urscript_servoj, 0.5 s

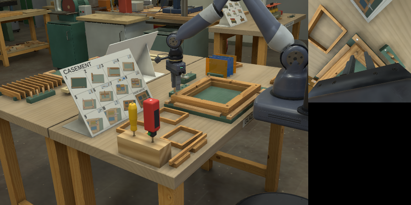R joints -20 47 78 -1 55 138, 537 173 98, 1 -1 -100, 88 -47 1, 30. Torso joints 571. Base. Camera -321 1456 642, 57 -73 -38, -80 -60 -4
servoj([-0.3490, 0.8185, 1.3538, -0.0096, 0.9636, 2.4135])
rq_move(186)
set_torso([0.571])
set_base([0.000, 0.000, 0.0000])

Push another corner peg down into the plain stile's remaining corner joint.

servoj([-0.1903, 0.8744, 1.2062, -0.0054, 1.0545, 1.9092])
rq_move(180)
